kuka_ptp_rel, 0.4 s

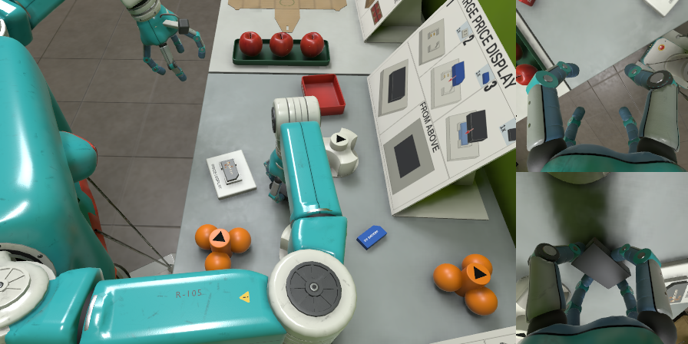R joints 80 44 -70 96 86 -87 -44, 483 -137 23, 2 3 -100, -36 93 2, 61, tips 0 -36 121, 24 0 121, 0 38 123, -24 0 122. L joints 79 61 -47 132 -92 98 -22, 390 182 157, 31 -9 -95, -31 -95 0, 80, tips 0 46 124, 46 0 123, 0 -46 123, -46 0 123. Torso joints 378. Camera 236 -492 667, 26 53 -81, 89 -46 -1

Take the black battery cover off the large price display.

R: PTP_REL {A1 -1.08, A2 -0.30, A3 -0.62, A4 -0.06, A5 -1.37, A6 1.08, A7 -0.17}
R: GRIP(46.1)
L: PTP_REL {A1 -0.02, A2 0.00, A3 -0.01, A4 -0.05, A5 -0.02, A6 -0.02, A7 -0.05}
